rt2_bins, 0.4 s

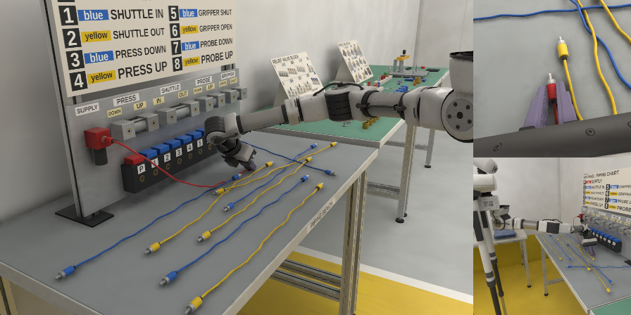R 862 -200 16, -9 -70 -71, -99 13 0, 14. Base. Camera 231 880 488, 50 -80 -33, -85 -53 -3

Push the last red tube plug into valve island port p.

0 128 135 164 128 128 137 255 128 128 128
